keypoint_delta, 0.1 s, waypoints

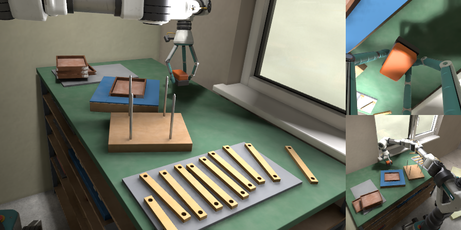R 74 405 1155, 6 97 -22, 89 5 45, 36, tips 0 -40 198, 5 16 193, -4 16 193. Base. Camera 1290, 4 44 90, 100 -8 0

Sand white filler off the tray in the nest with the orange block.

R524549485513501509486499496t500534492i491476493m508481494 B500500500
